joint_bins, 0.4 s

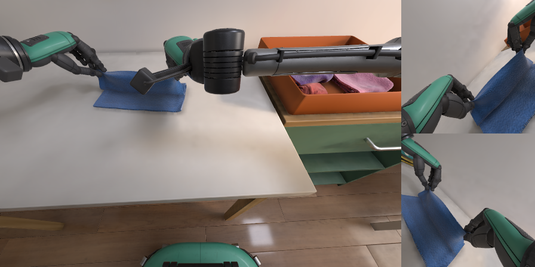R joints 121 32 -96 119 31 -61 81, 592 64 874, 46 21 -87, 78 38 50, 0, tips 13 44 124, 22 52 126, 2 51 126, -12 47 122, -27 49 109. L joints -7 95 29 116 93 -21 2, 621 281 874, 45 -24 -86, -77 39 -51, 0, tips 16 -39 124, 22 -53 126, 4 -51 126, -13 -47 122, -28 -49 109. Torso joints 81. Base. Head 0 32. Camera 245 0 1086, 59 0 -80, 0 -100 0

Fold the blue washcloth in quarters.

128 127 128 127 130 127 128 1 128 128 128 128 128 128 128 128 128 128 128 128 128 128 128 127 130 128 127 130 129 127 0 128 128 128 128 128 128 128 128 128 128 128 128 128 128 128 128 128 128 128 128 128
